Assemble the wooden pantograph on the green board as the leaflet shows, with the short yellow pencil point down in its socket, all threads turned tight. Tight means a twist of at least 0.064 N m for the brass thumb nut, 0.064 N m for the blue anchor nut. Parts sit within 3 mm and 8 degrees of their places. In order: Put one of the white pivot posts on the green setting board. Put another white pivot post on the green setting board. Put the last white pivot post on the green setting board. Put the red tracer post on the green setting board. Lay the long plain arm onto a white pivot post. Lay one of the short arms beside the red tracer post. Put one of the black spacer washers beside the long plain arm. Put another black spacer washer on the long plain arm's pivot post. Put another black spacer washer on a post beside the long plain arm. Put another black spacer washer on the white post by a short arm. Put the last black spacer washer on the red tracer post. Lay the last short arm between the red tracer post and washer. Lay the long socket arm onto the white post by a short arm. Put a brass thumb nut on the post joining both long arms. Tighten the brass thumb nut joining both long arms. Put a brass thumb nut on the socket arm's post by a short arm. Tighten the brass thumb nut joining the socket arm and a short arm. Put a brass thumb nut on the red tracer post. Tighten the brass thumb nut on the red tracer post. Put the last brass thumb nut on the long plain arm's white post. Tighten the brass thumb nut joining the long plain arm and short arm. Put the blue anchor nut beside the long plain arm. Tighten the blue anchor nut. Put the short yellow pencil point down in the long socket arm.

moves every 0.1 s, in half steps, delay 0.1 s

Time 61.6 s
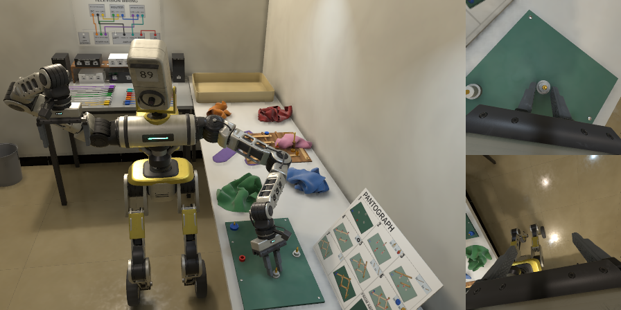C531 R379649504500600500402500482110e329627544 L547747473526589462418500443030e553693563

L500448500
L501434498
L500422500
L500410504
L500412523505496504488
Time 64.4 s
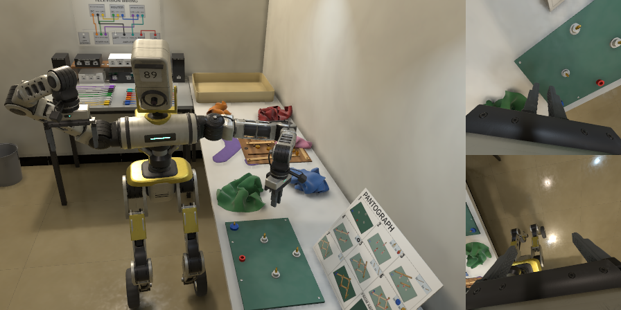C531 R390649498500600500404500472110e337627531 L552718535500600500441500419018e562678607

B500500563
B500500568
B500500573
L500500500500498500500 B500500577
B500500580
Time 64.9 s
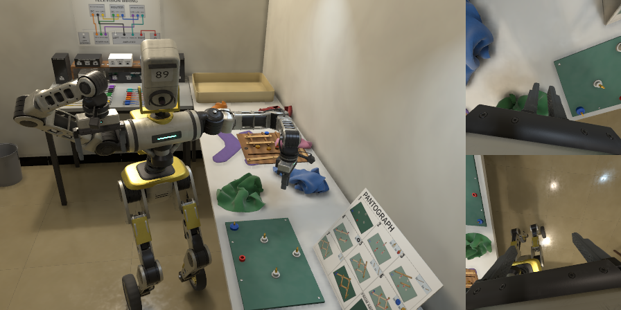C531 R412649492500600500413500451110e352627514 L562718563500600500461500408018e557678633

B500500582
B500500583
R502500501 L499500502 B500500583
B500500581
R500500500 B500500578
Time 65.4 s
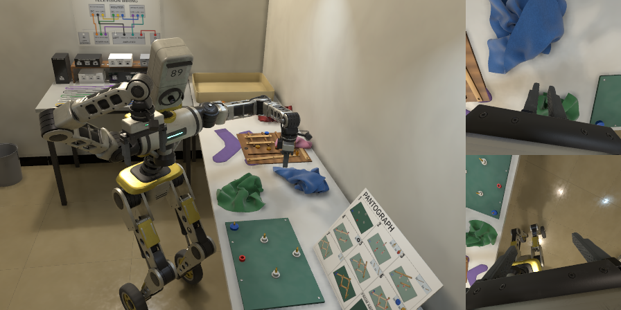C531 R448649492500600500433500425110e387627491 L566718608500600500494500400018e535678676

B500500575
B500500571
B500500565
B500500559
R498500499 L501500498 B500500552
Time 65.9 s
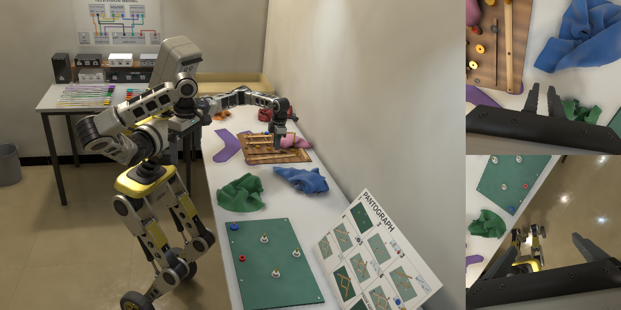C531 R475649500500600500455500411110e415627484 L558718643500600500520500402018e512678700

B500500544
B500500535
L501498498 B500500526
B500500517
R498500499 L501500498500502500500 B500500508
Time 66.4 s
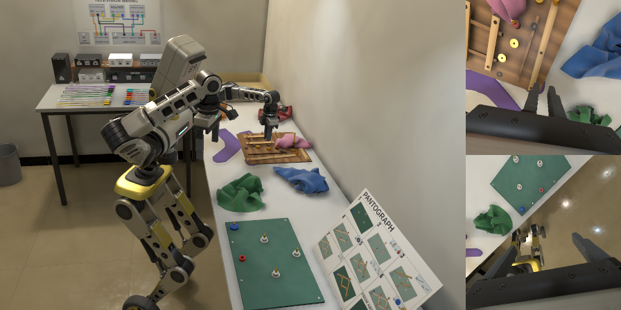C531 R488649507500600500468500405110e429627482 L551718660500600500534500406018e499678709

hold
hold
hold
hold
L513500518500496500500
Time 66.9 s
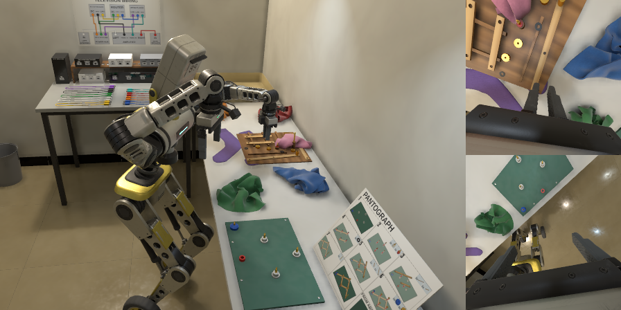C531 R488649507500600500469500405110e429627482 L550718661500600500533500406018e499678709

L525500540500492500500
L538500562500486500500
L548500576500484500500
L553500585500482500500
L555504585500482500500
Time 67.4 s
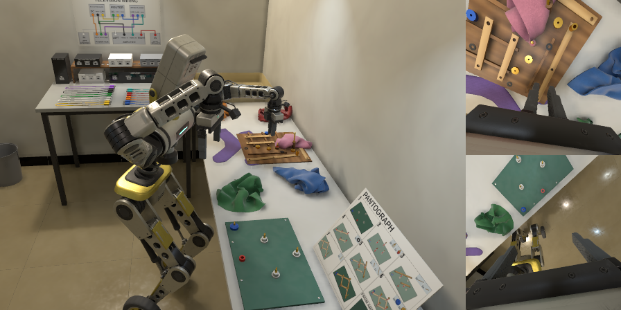C531 R488649507500600500469500405110e429627482 L559718675500600500543500410018e498678710

L551518580501482498500
L546538569501484498500
L530566546500490500500
L514586520
L502576505
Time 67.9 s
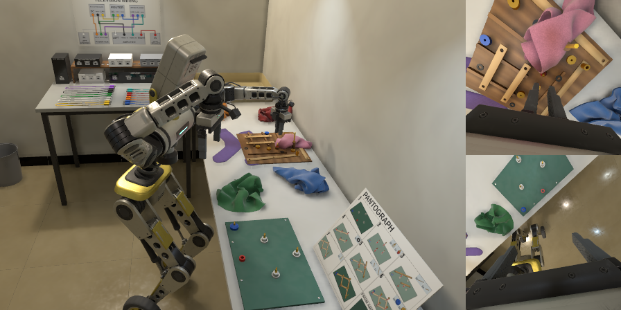C531 R488649507500600500469500405110e429627482 L570729692499600499554500416018e500680708

L500552500
L501526498501500498500
hold
hold
hold
L498514499
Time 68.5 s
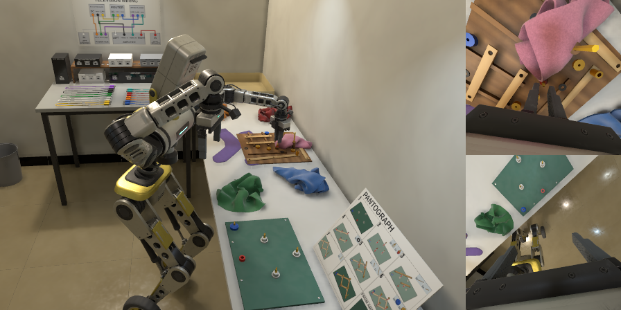C531 R488649507500600500469500405110e429627482 L570738692500600500554500416018e500682708

L498528499502500501500
L498532499
L501528498
L500518500
L500508500
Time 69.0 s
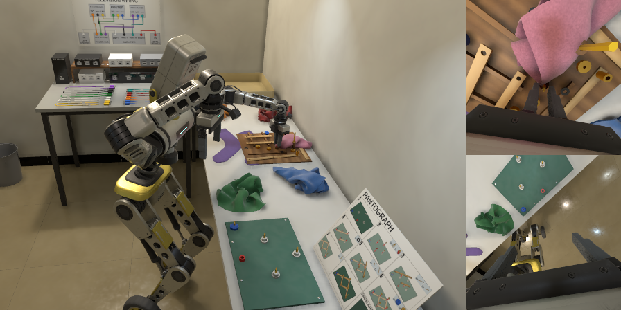C531 R488649507500600500469500405110e429627482 L570744692500600500554501416018e500683708

hold
hold
L500500500500500500482
hold
hold
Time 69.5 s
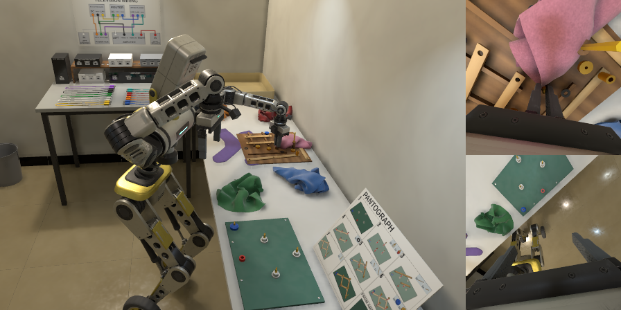C531 R488649507500600500469500405110e429627482 L570745692500600500554500416007e500683708

hold
hold
hold
L500478500
L500452500
L500422500
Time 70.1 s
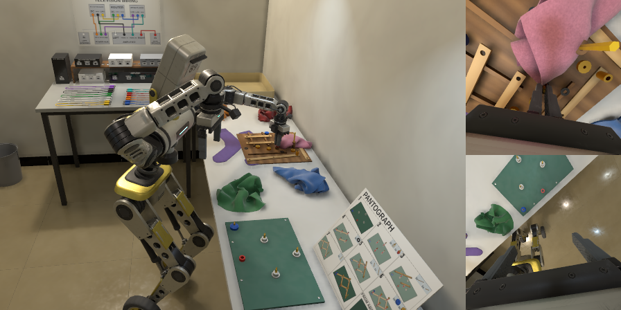C531 R488649507500600500469500405110e429627482 L570742692500600500554500416007e500683708

L501404498
L499398487
L497404469
L493428440500508500500
L491456413500518500500
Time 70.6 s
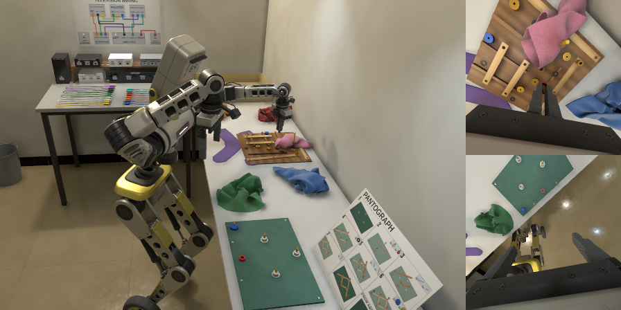C531 R488649507500600500469500405110e429627482 L569716685500600500553500415007e502679707

L487482399500522500500e527500480
L490494393499520502500
L488500392497518501500
L488502392498518499500
L488502392498518499500
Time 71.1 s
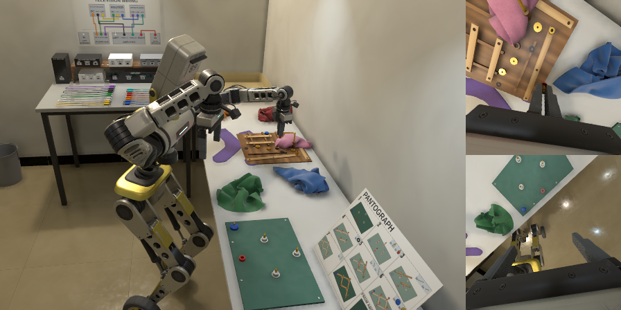C531 R488649507500600500469500405110e429627482 L567714660500600500538500408007e509680701

L488500391500518500500e544498453
L488500392500518500500e543490450
L489500399500518500500e538484452
L492500420497514501500e532488456
L494500444497510501500e520496469
